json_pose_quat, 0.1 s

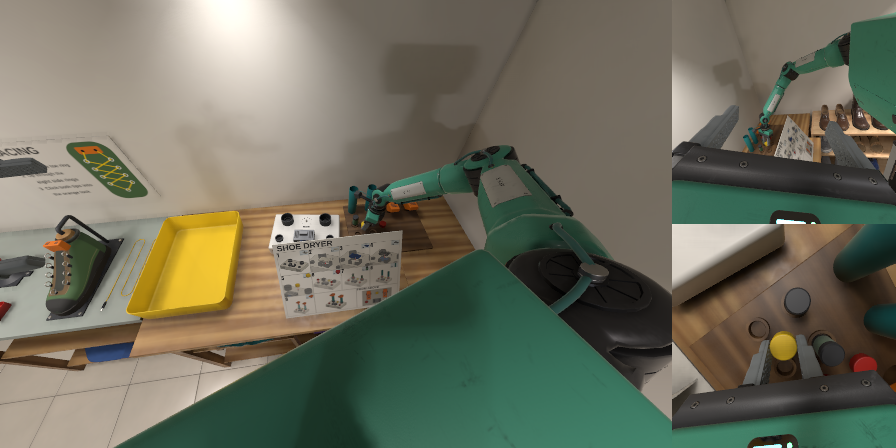R 612 -435 57, 18 17 -97, 72 -69 1, 31. L 430 203 663, -10 -99 -11, -92 13 -37, 110. Base. Head -27 52. Camera 123 -35 856, 55 -28 -79, -46 -89 0
{"right": {"position": [0.612, -0.435, 0.057], "rotation": [0.045, -0.913, -0.389, -0.116], "gripper": 0.031}, "left": {"position": [0.430, 0.203, 0.663], "rotation": [0.402, 0.386, -0.636, 0.534], "gripper": 0.110}, "base": [0.000, 0.000, 0.000], "head": [-0.473, 0.908]}

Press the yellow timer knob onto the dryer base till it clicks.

{"right": {"position": [0.612, -0.434, 0.057], "rotation": [0.044, -0.913, -0.389, -0.116], "gripper": 0.027}}
